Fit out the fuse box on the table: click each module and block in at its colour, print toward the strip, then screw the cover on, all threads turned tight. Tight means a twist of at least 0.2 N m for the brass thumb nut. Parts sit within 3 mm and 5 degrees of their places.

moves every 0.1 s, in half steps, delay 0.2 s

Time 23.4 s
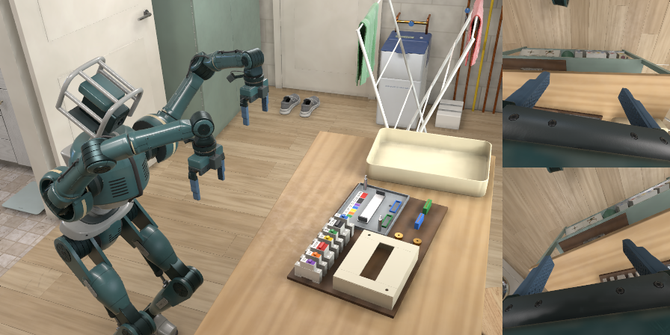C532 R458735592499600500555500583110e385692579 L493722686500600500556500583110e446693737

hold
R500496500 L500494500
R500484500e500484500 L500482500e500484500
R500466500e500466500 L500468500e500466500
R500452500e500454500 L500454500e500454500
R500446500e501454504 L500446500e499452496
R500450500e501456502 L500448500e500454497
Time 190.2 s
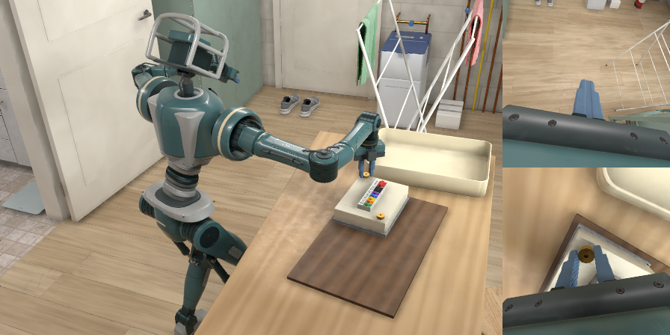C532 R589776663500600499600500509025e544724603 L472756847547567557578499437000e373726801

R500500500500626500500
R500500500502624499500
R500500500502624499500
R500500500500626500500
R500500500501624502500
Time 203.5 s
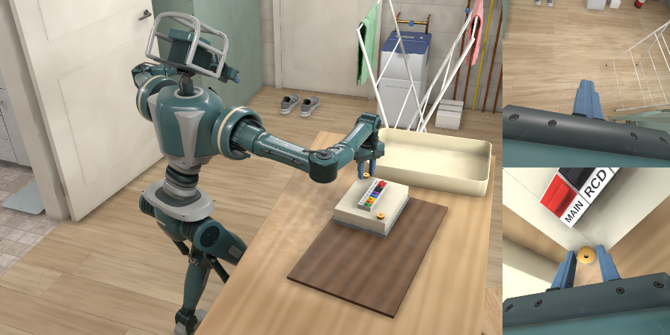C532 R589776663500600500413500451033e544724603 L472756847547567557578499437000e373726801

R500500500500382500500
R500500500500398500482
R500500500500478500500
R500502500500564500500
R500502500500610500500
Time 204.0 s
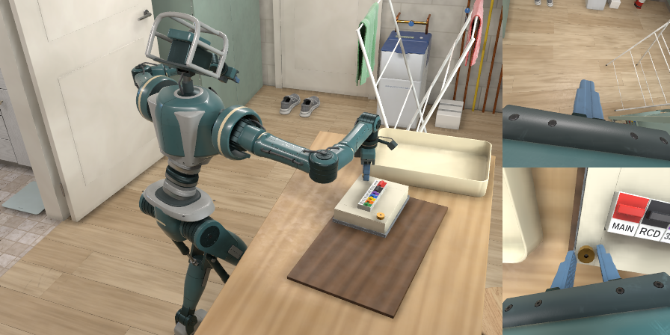C532 R589776663500600500495500400033e544724603 L472756847547567557578499437000e373726801

R500502500500612500500e502494499
R500502500500582500500
R500502500500546500500
R500500500500520500500
hold
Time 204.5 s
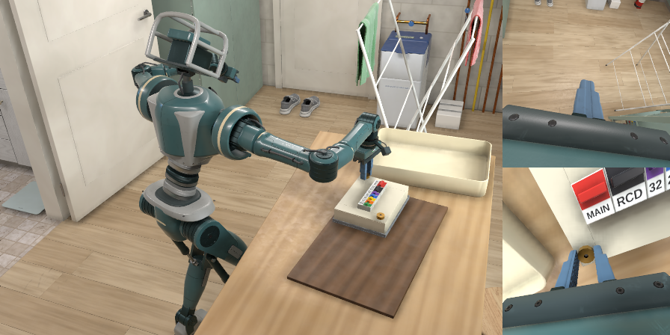C532 R589776663501600499431500428025e544724603 L472756847547567557578499437000e373726801

hold
R500500500500532500500
R500500500500562500500
R500500500500560500500
R500500500500540500490
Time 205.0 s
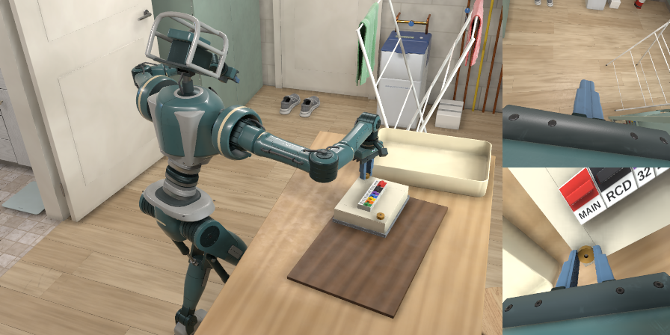C532 R589776663500600499423500436024e544724603 L472756847547567557578499437000e373726801

R500500500500522500500
R500500500500490500500
hold
hold
hold
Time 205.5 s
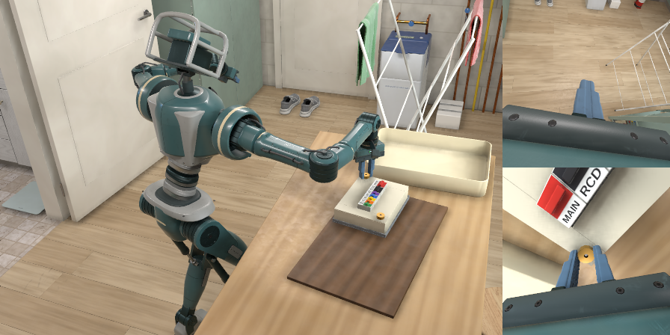C532 R589776663500600499407500463023e544724603 L472756847547567557578499437000e373726801

hold
R500500500500498500510
hold
hold
hold
R498492501
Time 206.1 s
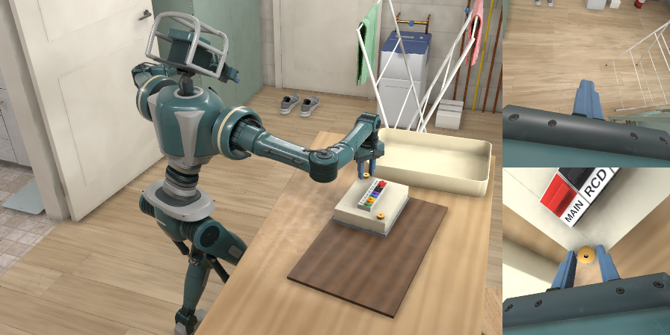C532 R589776663500600499408500460033e544724603 L472756847547567557578499437000e373726801

R497478500
R485456497500500500517
R469434494
R457418491
R452414492
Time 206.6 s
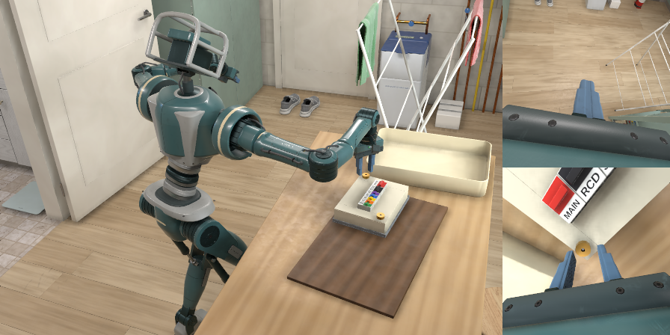C532 R588772663500600499408500460036e544723602 L472756847547567557578499437000e373726801

R458428493
R471450496
R485472497
R493488498
hold
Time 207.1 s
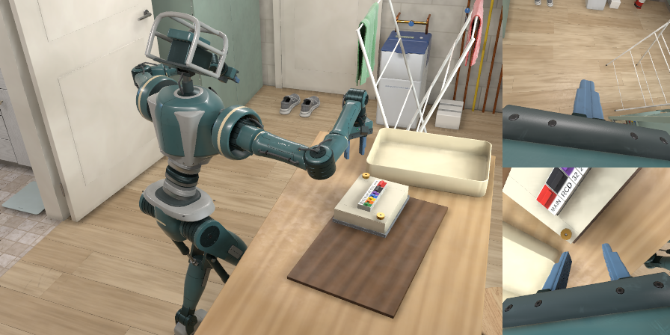C532 R577752661501600499408500460050e541718599 L472756847547567557578499437000e373726801

hold
hold
hold
hold
hold
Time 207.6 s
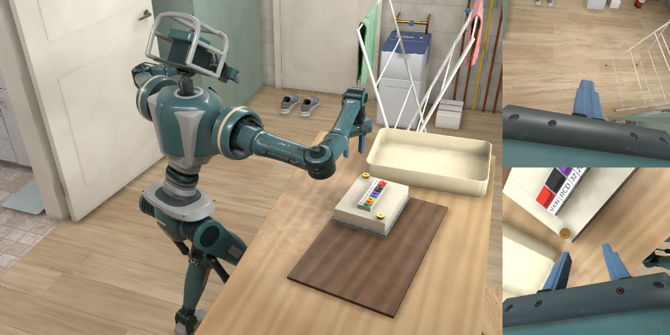C532 R577751661500600499408500460050e541718599 L472756847547567557578499437000e373726801

hold
hold
hold
hold
hold
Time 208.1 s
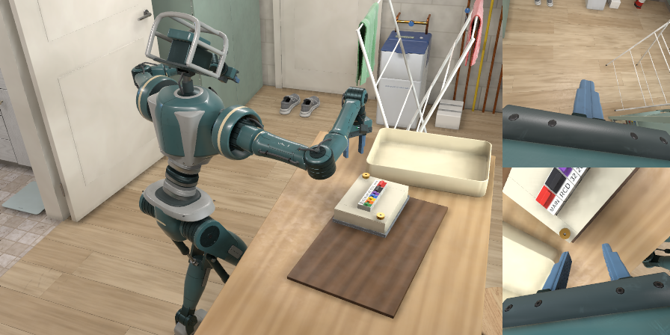C532 R577751661500600499408500460050e541718599 L472756847547567557578499437000e373726801

done
